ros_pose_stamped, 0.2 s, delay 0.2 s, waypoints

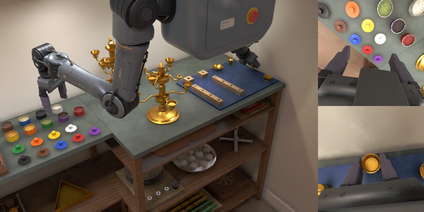R 363 -644 50, 3 -70 -71, -100 -5 0, 41. L 460 401 170, 0 0 -100, 57 -82 0, 94. Base. Camera -722 682 898, 70 -45 -56, -56 -82 -3
right_pose: {position: {x: 0.3633, y: -0.6444, z: 0.0499}, orientation: {x: 0.669, y: -0.637, z: 0.276, w: 0.264}}
right_gripper: {position: 0.0405}
left_pose: {position: {x: 0.4596, y: 0.4005, z: 0.1698}, orientation: {x: 0.954, y: 0.299, z: 0.000, w: 0.002}}
left_gripper: {position: 0.0940}
base: {forward: 0.0000, left: 0.0000, turn_left: 0.000}

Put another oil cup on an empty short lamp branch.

right_pose: {position: {x: 0.3442, y: -0.5577, z: 0.0969}, orientation: {x: 0.793, y: -0.518, z: 0.162, w: 0.276}}
right_gripper: {position: 0.0305}
left_pose: {position: {x: 0.4595, y: 0.4003, z: 0.1696}, orientation: {x: 0.955, y: 0.297, z: 0.001, w: 0.000}}
base: {forward: -0.0003, left: 0.0003, turn_left: 0.000}
